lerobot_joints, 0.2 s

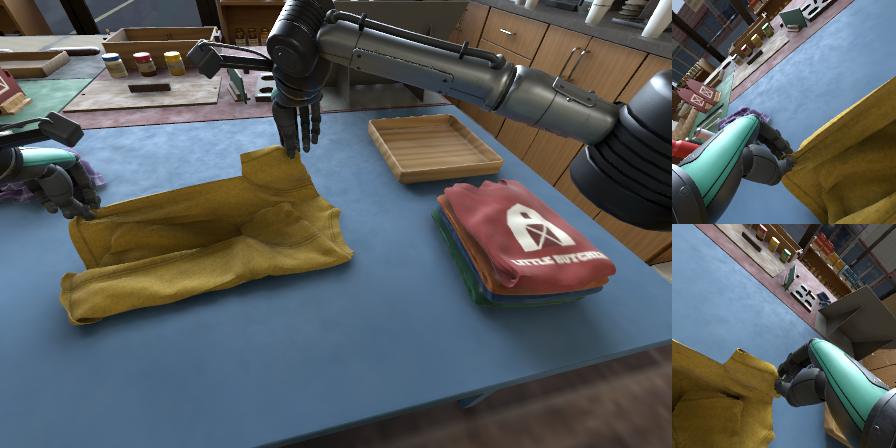R joints 110 19 -85 82 61 -76 57, 649 17 118, 2 0 -100, 99 14 2, 0, tips 16 41 123, 22 55 126, 5 53 125, -13 48 122, -28 50 110. L joints 95 76 -76 112 61 -69 51, 573 339 63, 1 0 -100, -98 -20 -1, 0, tips 15 -39 123, 21 -53 125, 4 -53 125, -13 -48 122, -28 -51 109. Torso joints 140. Base. Head -6 30. Camera 206 -9 377, 70 -9 -71, -10 -99 3
{"right_j1.pos": 109.7, "right_j2.pos": 19.2, "right_j3.pos": -84.7, "right_j4.pos": 82.1, "right_j5.pos": 61.1, "right_j6.pos": -75.7, "right_j7.pos": 57.3, "right_grip.pos": 0, "right_thumb_x.pos": 15.8, "right_thumb_y.pos": 41.0, "right_thumb_z.pos": 123.5, "right_index_x.pos": 21.7, "right_index_y.pos": 55.1, "right_index_z.pos": 125.7, "right_middle_x.pos": 4.6, "right_middle_y.pos": 52.6, "right_middle_z.pos": 125.1, "right_ring_x.pos": -12.5, "right_ring_y.pos": 47.7, "right_ring_z.pos": 121.6, "right_little_x.pos": -27.7, "right_little_y.pos": 49.9, "right_little_z.pos": 109.6, "left_j1.pos": 94.9, "left_j2.pos": 76.3, "left_j3.pos": -76.2, "left_j4.pos": 112.1, "left_j5.pos": 60.7, "left_j6.pos": -69.2, "left_j7.pos": 51.3, "left_grip.pos": 0, "left_thumb_x.pos": 15.5, "left_thumb_y.pos": -39.5, "left_thumb_z.pos": 123.0, "left_index_x.pos": 21.3, "left_index_y.pos": -52.9, "left_index_z.pos": 125.2, "left_middle_x.pos": 4.4, "left_middle_y.pos": -52.8, "left_middle_z.pos": 124.5, "left_ring_x.pos": -12.8, "left_ring_y.pos": -47.7, "left_ring_z.pos": 121.7, "left_little_x.pos": -27.9, "left_little_y.pos": -50.5, "left_little_z.pos": 109.3, "t1.pos": 140.0, "forward.pos": 0.0, "left.pos": 0.0, "turn_left.pos": 0.0, "pan.pos": -6.0, "tilt.pos": 29.9}

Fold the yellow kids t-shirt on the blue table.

{"right_j1.pos": 109.7, "right_j2.pos": 20.0, "right_j3.pos": -84.3, "right_j4.pos": 83.8, "right_j5.pos": 61.8, "right_j6.pos": -76.8, "right_j7.pos": 58.0, "right_grip.pos": 0, "right_thumb_x.pos": 16.8, "right_thumb_y.pos": 56.0, "right_thumb_z.pos": 117.5, "right_index_x.pos": 20.5, "right_index_y.pos": 44.3, "right_index_z.pos": 121.7, "right_middle_x.pos": 4.1, "right_middle_y.pos": 49.1, "right_middle_z.pos": 123.5, "right_ring_x.pos": -12.5, "right_ring_y.pos": 47.6, "right_ring_z.pos": 121.6, "right_little_x.pos": -27.7, "right_little_y.pos": 49.8, "right_little_z.pos": 109.6, "left_j1.pos": 94.7, "left_j2.pos": 77.3, "left_j3.pos": -75.9, "left_j4.pos": 112.0, "left_j5.pos": 63.0, "left_j6.pos": -67.7, "left_j7.pos": 48.0, "left_grip.pos": 0, "left_thumb_x.pos": 17.0, "left_thumb_y.pos": -51.8, "left_thumb_z.pos": 118.1, "left_index_x.pos": 20.4, "left_index_y.pos": -44.3, "left_index_z.pos": 121.9, "left_middle_x.pos": 4.7, "left_middle_y.pos": -49.8, "left_middle_z.pos": 123.3, "left_ring_x.pos": -12.7, "left_ring_y.pos": -47.7, "left_ring_z.pos": 121.7, "left_little_x.pos": -27.8, "left_little_y.pos": -50.5, "left_little_z.pos": 109.3, "t1.pos": 140.0, "forward.pos": 0.0, "left.pos": -0.1, "turn_left.pos": 0.0, "pan.pos": -6.0, "tilt.pos": 29.9}
